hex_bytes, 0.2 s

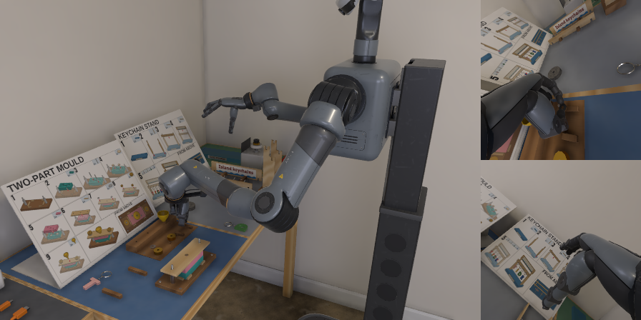R -83 409 1460, -49 86 11, -84 -50 19, 96, tips 17 -13 122, 29 106 123, 6 107 125, -18 107 121. L -186 661 1134, 0 100 0, 11 0 -99, 3, tips 17 -31 107, 25 -58 109, 6 -44 65, -13 -41 58. Camera 682, 0 36 93, 100 -1 0

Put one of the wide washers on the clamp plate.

80080080080080080000080080080080080080080080080080080080082487A790800800800FEE800800800800800800800800800800800800
